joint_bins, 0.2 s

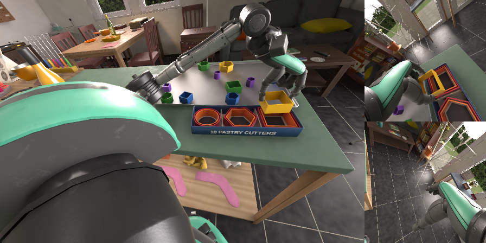R joints 133 56 -70 96 -90 107 -141, 462 -259 366, -1 0 -100, 100 0 -1, 96, tips 15 -12 123, 21 106 124, 4 106 125, -13 107 122, -28 104 102. L joints 62 61 -34 114 80 -80 5, 504 210 92, -1 -1 -100, -79 62 0, 43, tips 15 -7 124, 15 -84 125, 7 -45 63, -10 -42 56, -22 -42 50. Torso joints 208. Base. Head 57 40. Camera 119 71 354, 30 64 -70, 83 -54 -14

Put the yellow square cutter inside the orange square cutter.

128 128 128 128 128 128 128 255 128 128 128 128 128 128 128 128 128 128 128 128 128 128 128 127 124 126 133 129 129 126 73 128 128 128 128 128 128 128 128 128 128 128 128 128 128 128 128 128 128 128 128 128
